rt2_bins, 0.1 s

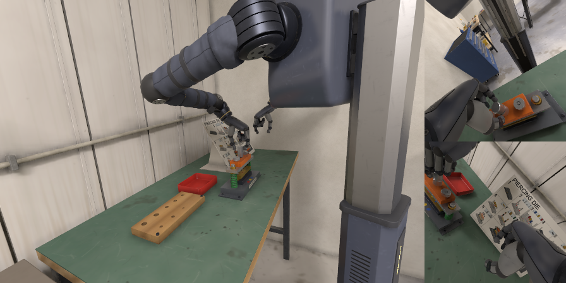R 431 -251 1014, -1 -4 -100, 76 65 -3, 25, tips 15 19 124, 15 75 125, 7 44 74, -10 41 66, -21 39 60. L 353 4 992, 0 0 -100, 86 51 0, 18, tips 14 -24 124, 15 -71 125, 6 -43 73, -10 -40 66, -22 -39 59. Base. Camera -240 598 1206, 78 -59 -21, -62 -78 -8

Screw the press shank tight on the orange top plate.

0 128 128 128 128 128 128 188 128 128 128 128 128 128 128 128 128 128 128 128 128 128 128 128 128 128 128 129 166 206 128 128 128 128 128 128 128 128 128 128 128 128 128 128 128 128 128 128
